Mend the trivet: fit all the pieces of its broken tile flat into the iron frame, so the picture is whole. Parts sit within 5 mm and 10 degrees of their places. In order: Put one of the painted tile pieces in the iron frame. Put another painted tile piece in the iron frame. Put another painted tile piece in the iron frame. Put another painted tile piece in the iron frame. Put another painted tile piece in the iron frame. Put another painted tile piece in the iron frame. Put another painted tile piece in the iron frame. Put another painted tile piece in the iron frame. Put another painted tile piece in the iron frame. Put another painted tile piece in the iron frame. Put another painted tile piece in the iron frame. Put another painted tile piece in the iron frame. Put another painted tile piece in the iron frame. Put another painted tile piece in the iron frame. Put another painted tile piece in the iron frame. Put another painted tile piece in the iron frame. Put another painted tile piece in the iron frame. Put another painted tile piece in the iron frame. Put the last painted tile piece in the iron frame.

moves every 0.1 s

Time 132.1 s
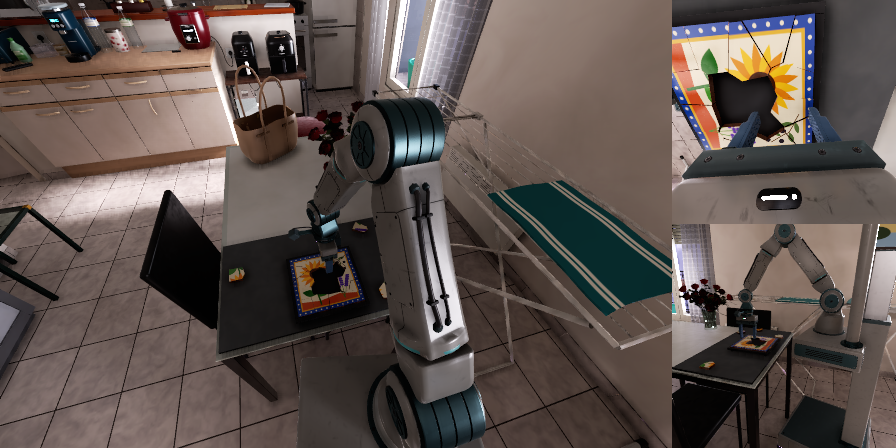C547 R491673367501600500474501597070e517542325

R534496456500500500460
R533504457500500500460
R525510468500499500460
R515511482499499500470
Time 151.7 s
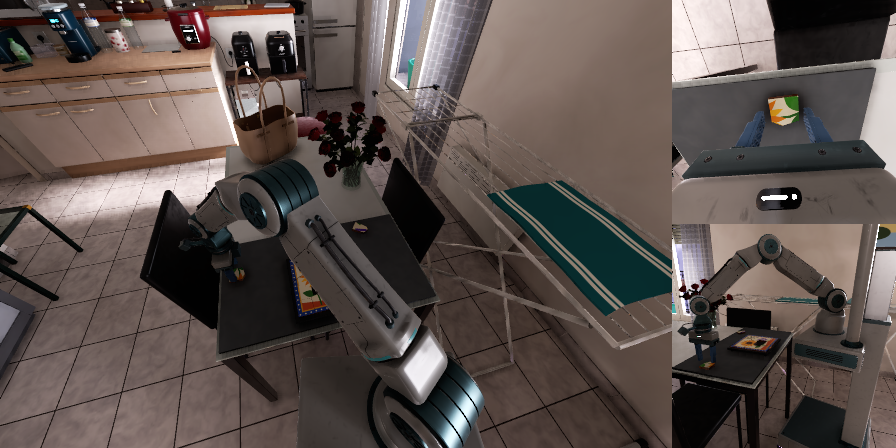C547 R417675359499600499476500597055e476564322

R500512501
R500514500
R500511500
R501507500
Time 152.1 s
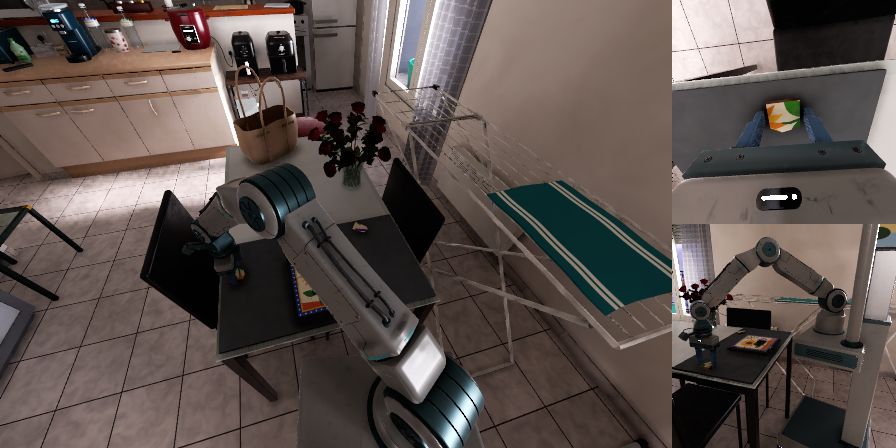C547 R417680360499600499476500597055e475567324

hold
hold
R500500500500500500486
hold
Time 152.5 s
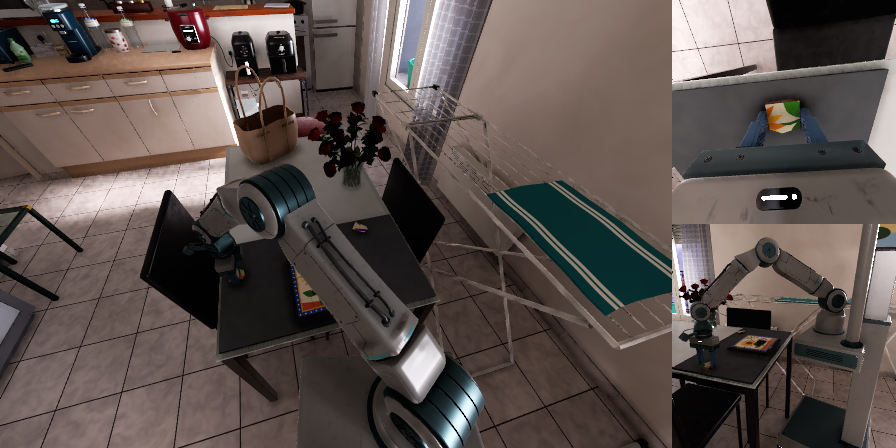C547 R417681360499600499476500597047e475567324

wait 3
R500500500500500500496
hold
hold
R500492500
R501483500501501500500
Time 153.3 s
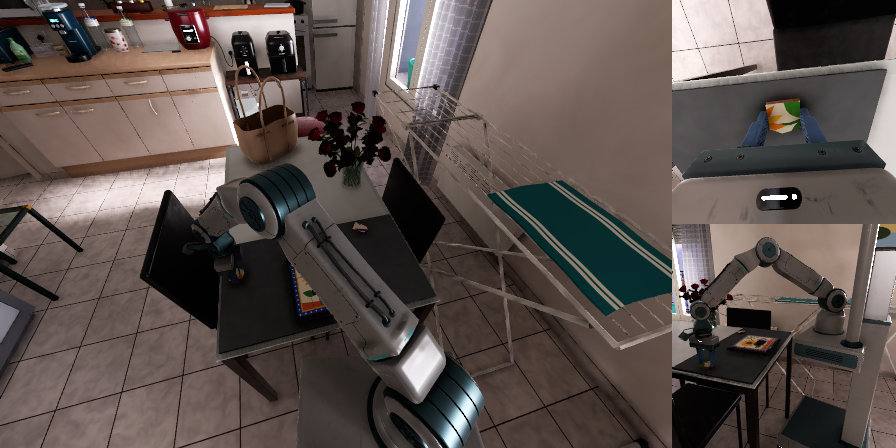C547 R417679360499600499476500597045e475567324

R506474499501507500500
R512472497500516500500
R521479496499529500500
R528489495499538499500
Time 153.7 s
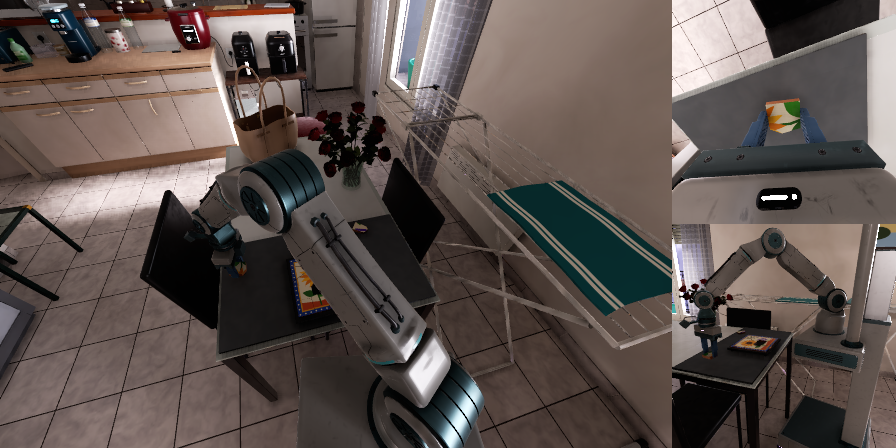C547 R423670359499600500505500600045e479559319

R533496493500545499500
R535498492500548499500
R536499493500549500500
R536500494500549500500
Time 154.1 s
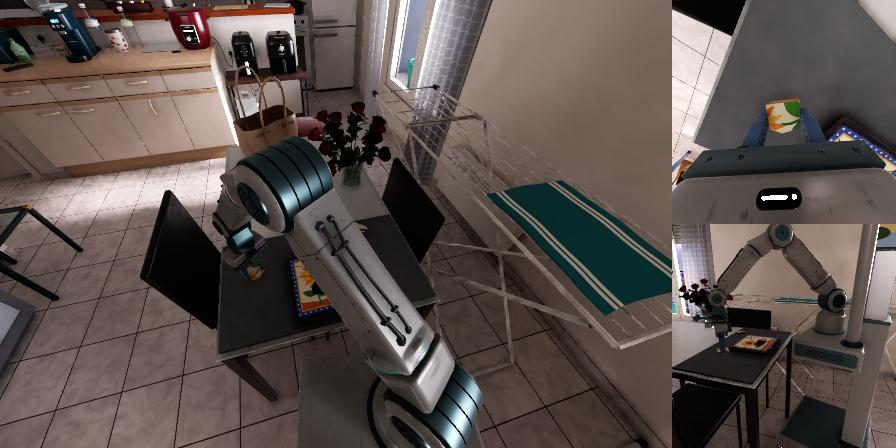C547 R437670356499600500566500575045e482551313

R536500493500549500500
R535499492500549499500
R536499493500549499500
R535500493500548500500e503490484
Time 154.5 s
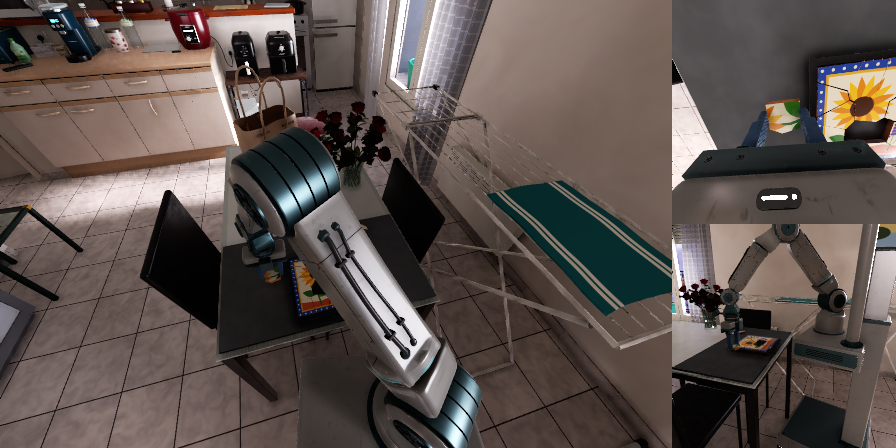C547 R450669353500600500597500523045e484545307

R536500493500548500500e503491486
R536499493500549500500e503492487
R536501493500549500500
R536502493500549500500
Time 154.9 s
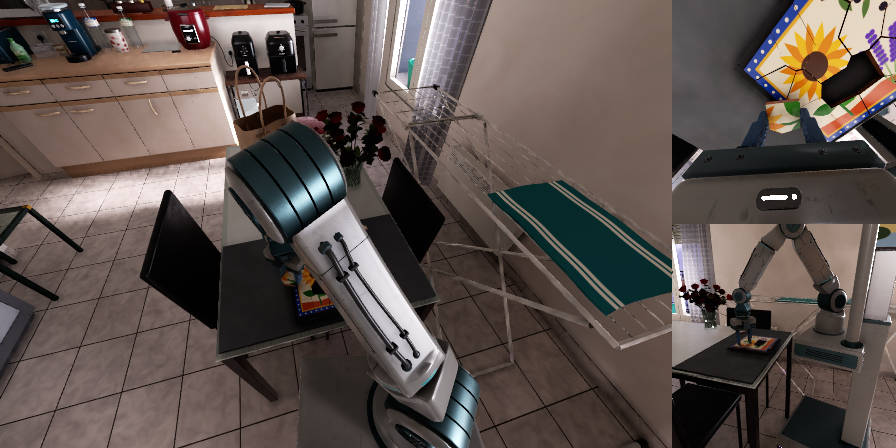C547 R466670349500600500585500448045e486541301

R536503494500549500500
R535504493499548500500
R533505493500545500500
R530505494500540500500
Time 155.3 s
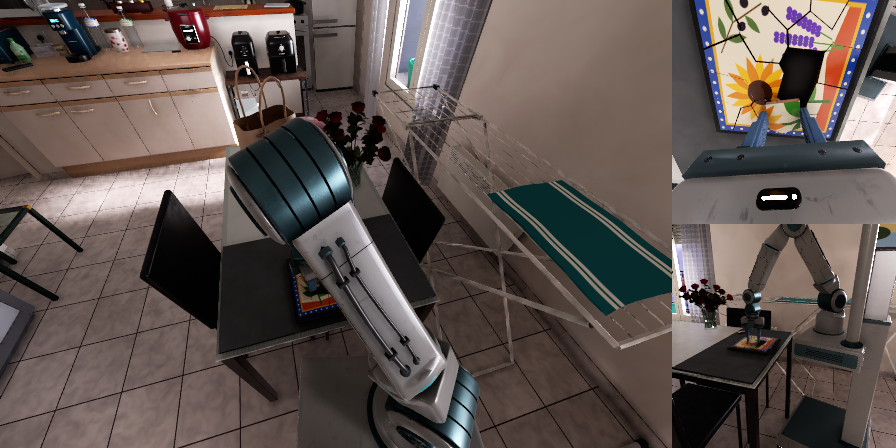C547 R480672346500600500535500406045e487540300

R523505495500531500500
R517504497500523500500
R511503498500514499500
R506502499500508499500
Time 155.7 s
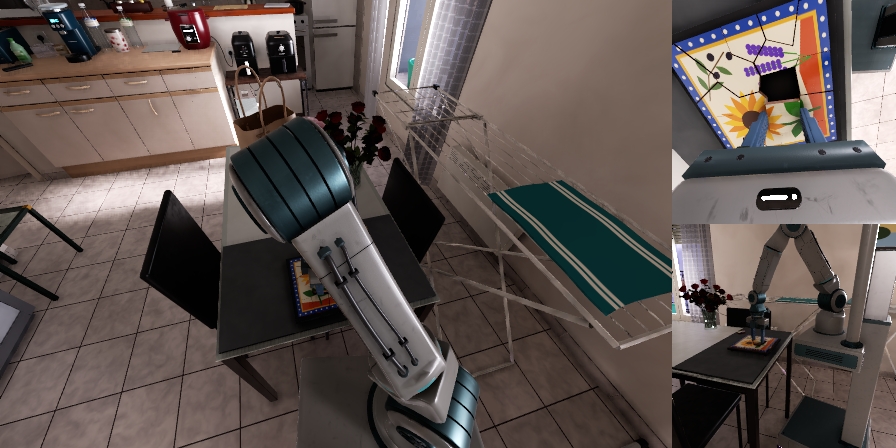C547 R486673345500600500506500400045e487539300

R502501500500503500500
hold
hold
hold
R500500500
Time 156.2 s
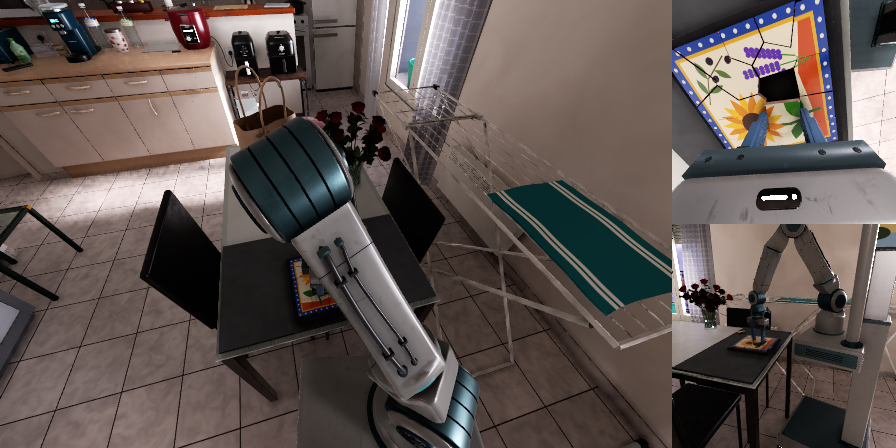C547 R487673345500600500505500400045e487540300

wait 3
R499501500500501500500
R499503500
R500505500
R500505500
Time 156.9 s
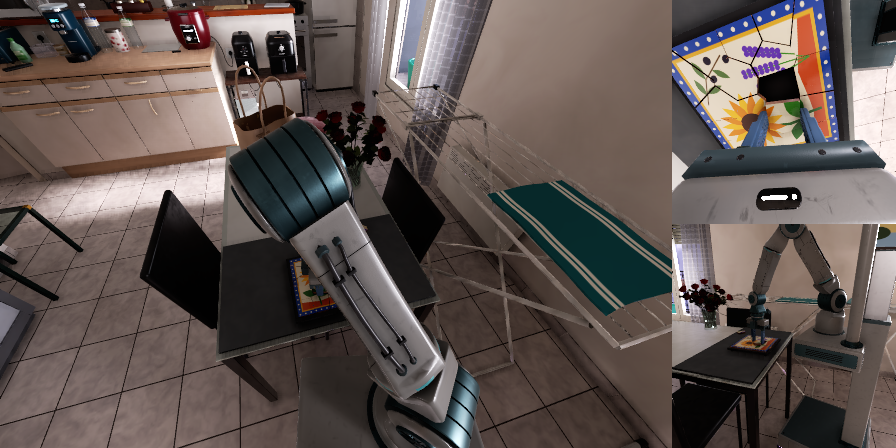C547 R487674345500600500504500400045e487540301

R500504499
R498503499
R499502499
hold
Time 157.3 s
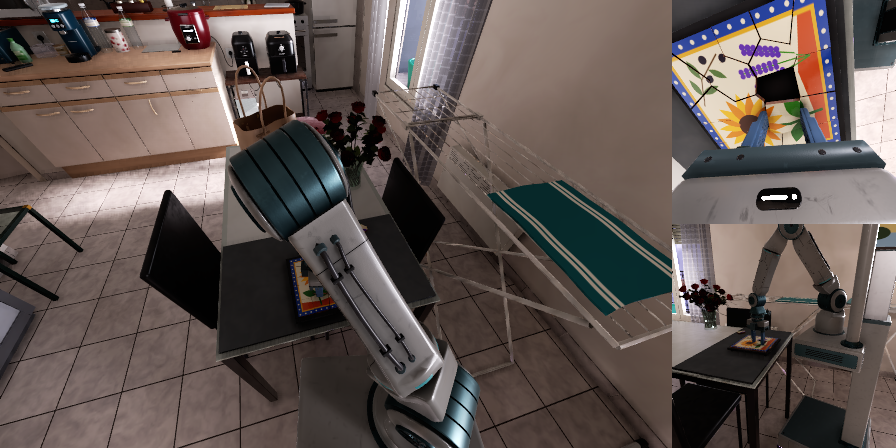C547 R486676345500600500504500400045e486541302

hold
R500500500500500500510
R500501500500500500505
hold
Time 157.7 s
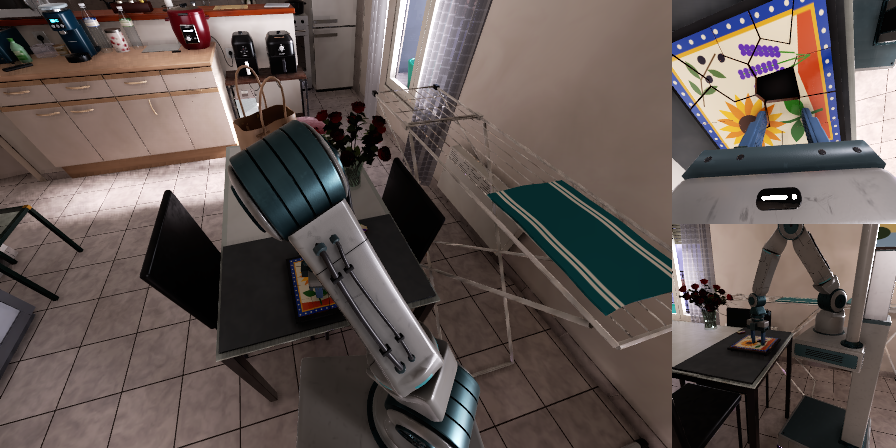C547 R486676345500600500504500400050e486541302

R500500500
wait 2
R500494500
R500488501
R503482506500497500500
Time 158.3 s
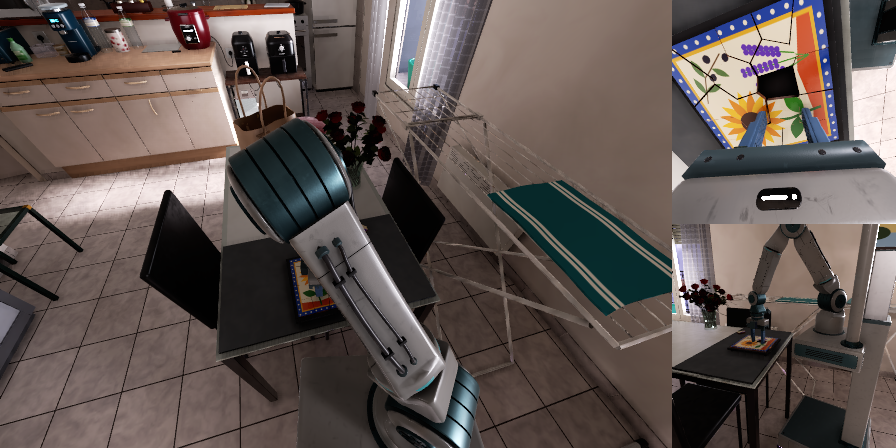C547 R486673345500600500504500400050e487540301

R509481516500492500514
R519486533500484500500
R527495548500476500500
R532500557500472500500
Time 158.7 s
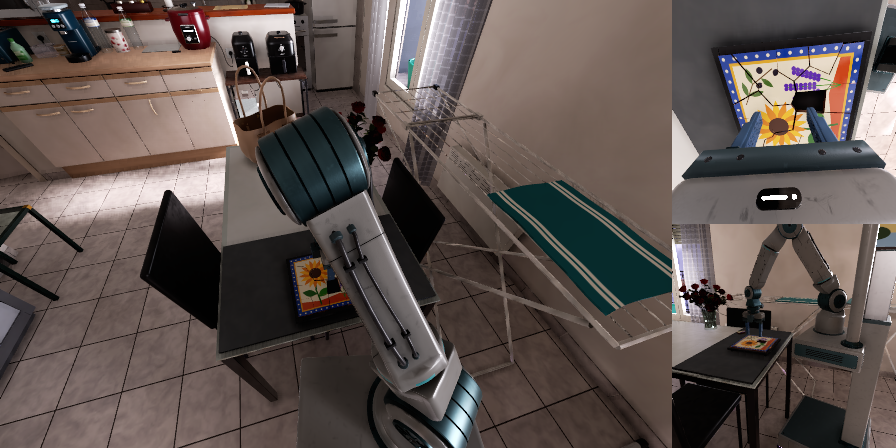C547 R494669360500600500530500404064e492539305

R533501557499471500500
R532500556500471500500
R532501557500471500500e518518537
R532502557500472500500
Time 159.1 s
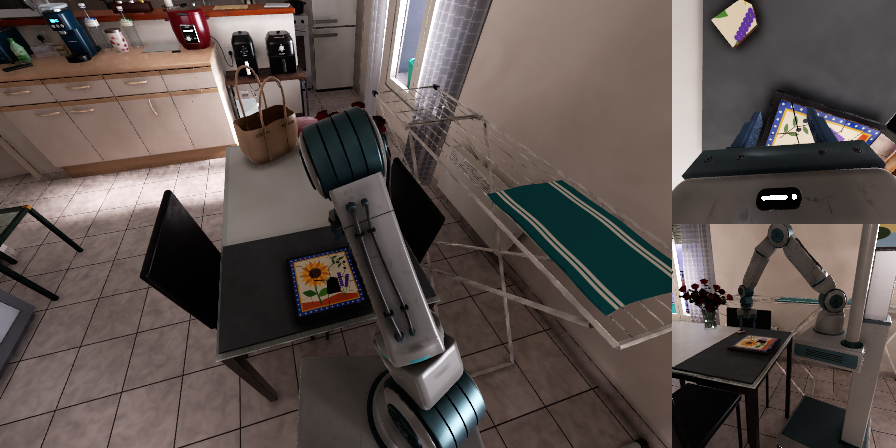C547 R507669383500600499565499424064e500546322

R531505556500472500500
R529508552501474500500
R526511546501476500500
R520511536501481500500
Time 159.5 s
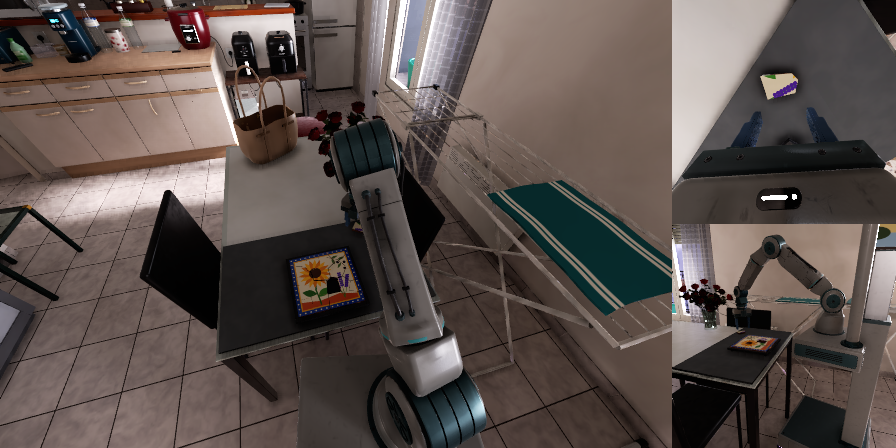C547 R519672403500600499588500452064e509556336

R515510527501487500500
R509507516500492500500
R505505509500496500500
hold
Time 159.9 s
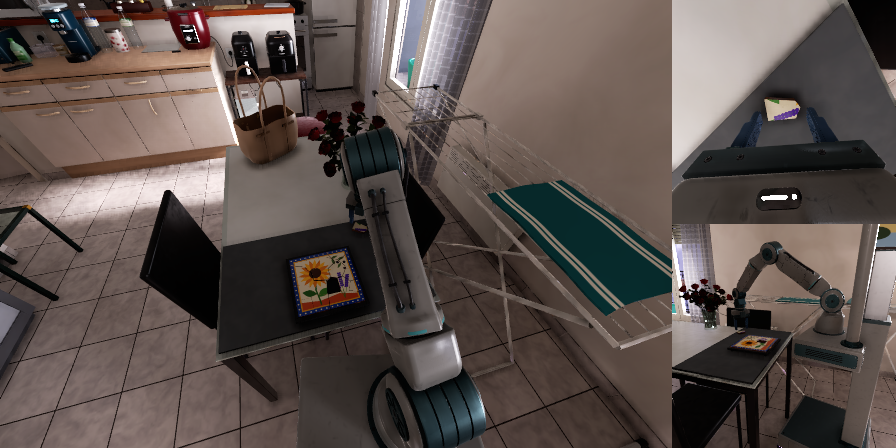C547 R522675410500600499592500461064e513562342

R500500501501499500500
hold
R500500500
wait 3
R500506500500501500500
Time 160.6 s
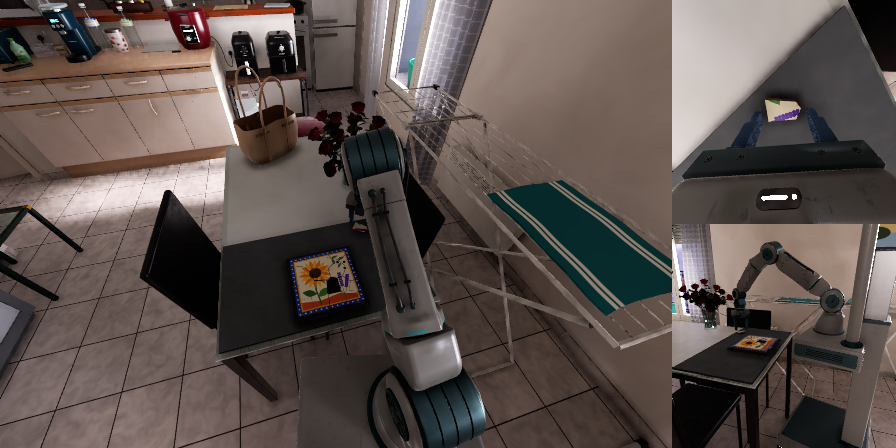C547 R522675410500600500593500462064e513562342

R500512500
R500514500
R501511500
R501507500
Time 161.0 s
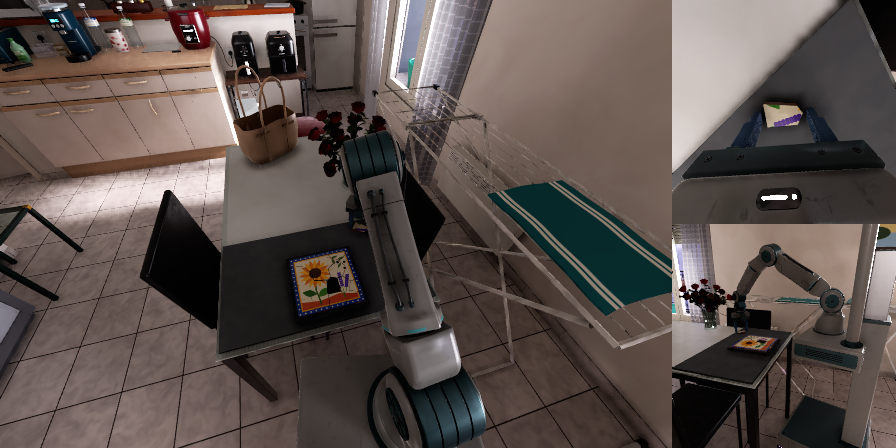C547 R522680410500600500592500461064e513565344

R500504500
hold
hold
R500500500500500500486
